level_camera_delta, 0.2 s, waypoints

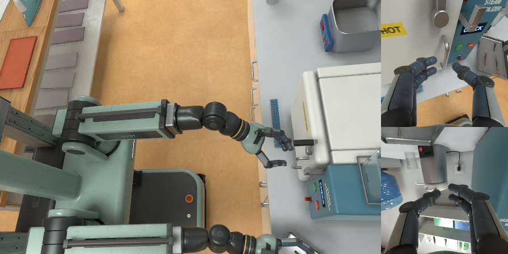R 154 834 -77, 96 12 -24, 24 -2 97, 14, tips 0 -16 145, 12 15 146, -12 15 147. L 118 800 210, 75 57 -32, -36 -5 -93, 29, tips 0 24 146, 12 -22 146, -12 -23 146. Camera 998, -18 91 36, 98 20 0

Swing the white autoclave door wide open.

R500500500500500500501t500500500i500500500m500500501 L508538497495515484501t500500500i500500500m500500500
